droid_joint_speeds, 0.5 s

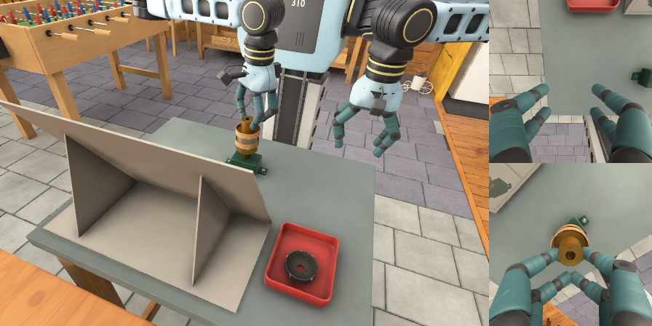R joints 96 9 -90 96 -84 91 29, 387 52 139, -1 -1 -100, -53 -85 1, 23, tips 18 -20 130, 19 20 131, -19 5 126, -19 -5 126. L joints 120 74 -113 125 -80 91 -35, 384 283 153, 0 0 -100, 10 -100 0, 56, tips 19 36 131, 19 -37 131, -19 -36 131, -19 37 131. Torso joints 657. Base. Camera 900 278 458, -70 -34 -63, -46 89 3

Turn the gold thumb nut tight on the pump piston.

[0.06, -0.05, -0.06, -0.14, 0.06, -0.05, 1.55, 0.92, 0.000, 0.000, 0.000, -0.002, -0.002, -0.002, 0.000, 0.000, 0.000, 0.000, 0.000, 0.000, 0.00, 0.00, 0.00, 0.01, 0.00, 0.00, 0.00, 0.49, 0.000, 0.000, 0.000, 0.000, 0.000, 0.000, 0.000, 0.000, 0.000, 0.000, 0.000, 0.000, -0.001, 0.000, 0.000, 0.000]
